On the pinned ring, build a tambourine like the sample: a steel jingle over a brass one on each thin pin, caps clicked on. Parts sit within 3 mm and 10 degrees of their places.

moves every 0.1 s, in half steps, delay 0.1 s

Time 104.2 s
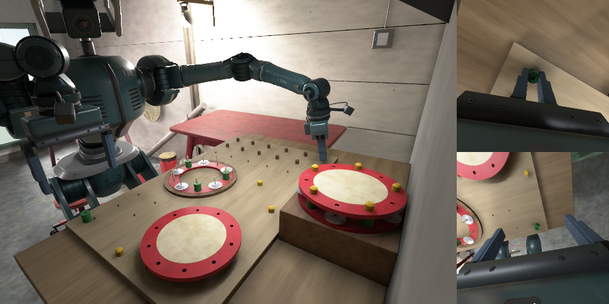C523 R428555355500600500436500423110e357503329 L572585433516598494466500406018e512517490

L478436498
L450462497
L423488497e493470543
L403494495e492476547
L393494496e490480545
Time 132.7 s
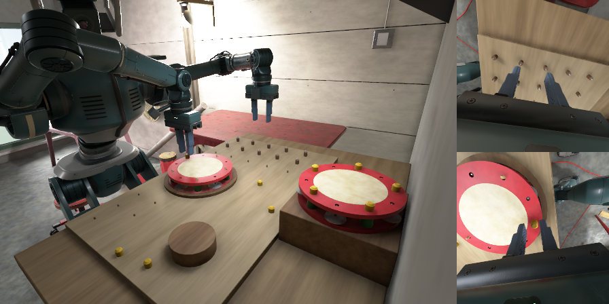C523 R463574426500600500420500560028e423494367 L528566475500600500580500440046e494519541

R478494407
R476494394
R475496388e429496429
R473498388
R473498388
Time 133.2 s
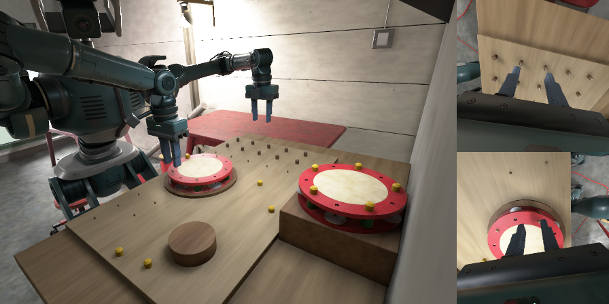C523 R457573399501600500420500560028e406493348 L527566475500600500580500440046e494519541

R473500386
R473502386
R473504388e426514457
R473504388e429514465
R475504388e432518470
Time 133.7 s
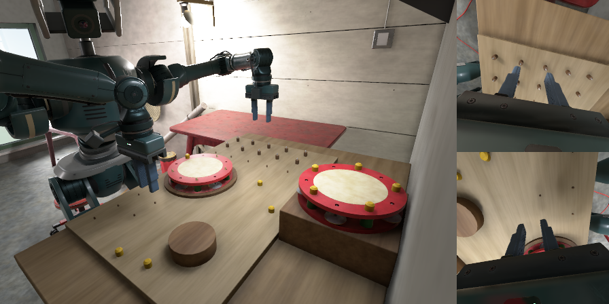C523 R450573369501600500420500559028e385498335 L528566475500600500580500440046e494519541

R475506388e435522475
R474506390e443520480
R479504409
R485502436
R492502466
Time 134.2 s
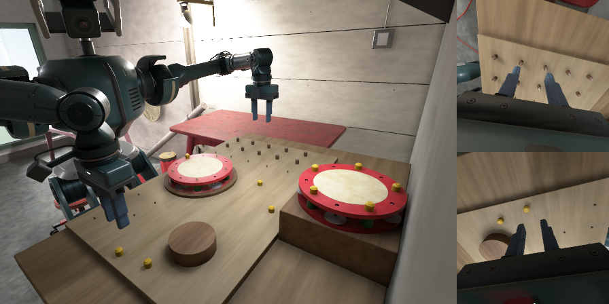C523 R444574343501600500420500560028e371503330 L527566475500600500580500440046e494519541

hold
hold
hold
hold
hold
R502498502
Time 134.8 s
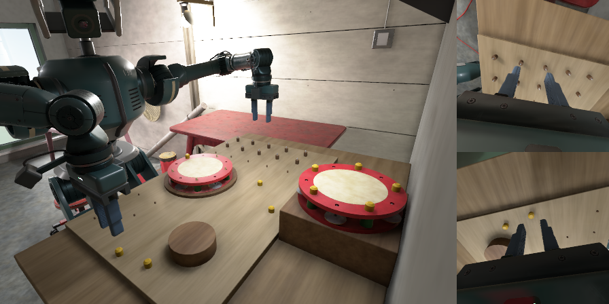C523 R444574342500600500420500560028e371503329 L527566475500600500580500440046e494519541

hold
hold
hold
R503522496
R503544494
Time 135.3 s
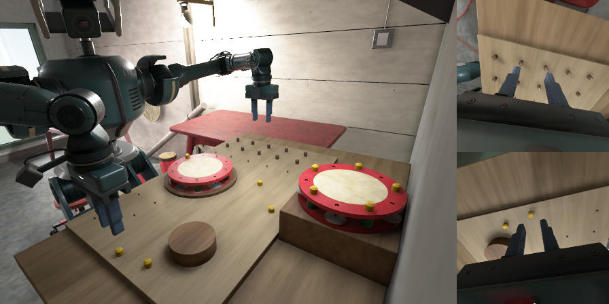C523 R444576342501600500420501560028e371503329 L527566475500600500580500440046e494519541

R501556494
R500552498
R500536500
R500520500
hold
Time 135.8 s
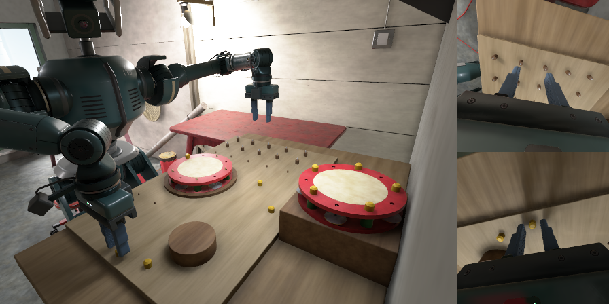C523 R444587341500600500420500560028e373508328 L527566475500600500580500440046e494519541

hold
R500500500500500500472
hold
hold
hold
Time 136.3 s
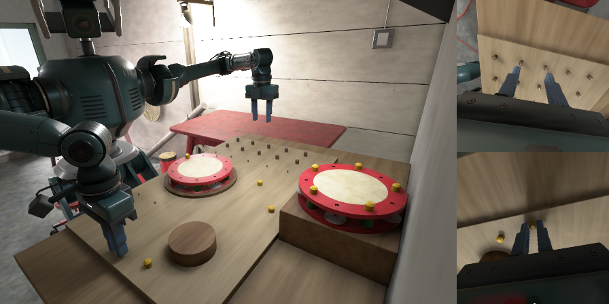C523 R444587341500600500420500560014e373508328 L527566475500600500580500440046e494519541

hold
hold
R500498500
R500484500
R501466504e497478506
R504448521
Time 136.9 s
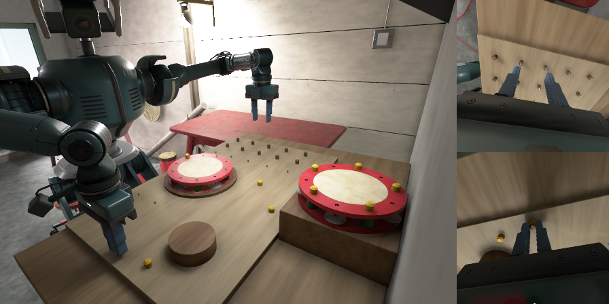C523 R444585341501600500420500560013e373506329 L527566475500600500580500440046e494519541

R509440544
R514452573
R518470594
R521482603
R521486603e556472526
